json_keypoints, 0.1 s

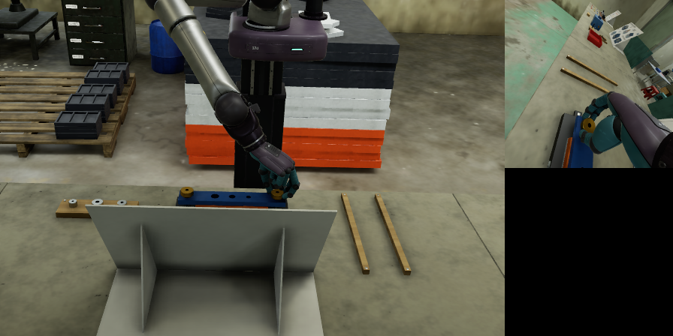R 529 25 71, -1 1 -100, 28 96 1, 21, tips 16 29 123, 24 63 125, 5 69 125, -10 43 56, -22 42 51. Base. Camera 1648 -76 771, -87 3 -49, 1 100 4
{"arm": {"points": [529.3, 23.7, 191.3, 522.8, 5.0, 71.1, 534.3, 44.7, 71.4], "thumb": [16.0, 29.4, 123.2], "index": [24.0, 63.1, 124.8], "middle": [5.4, 68.6, 125.1], "ring": [-10.3, 43.1, 55.8], "little": [-21.8, 41.6, 51.1]}, "base": [0.0, 0.0, 0.000]}

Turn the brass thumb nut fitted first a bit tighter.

{"arm": {"points": [532.1, 22.5, 192.3, 529.4, 13.5, 72.2, 535.2, 32.7, 72.4], "thumb": [24.1, 57.4, 113.0], "index": [21.6, 51.0, 120.2], "middle": [5.1, 50.9, 118.0], "ring": [-10.1, 42.6, 55.7], "little": [-21.3, 41.2, 51.5]}, "base": [0.1, -0.1, 0.000]}
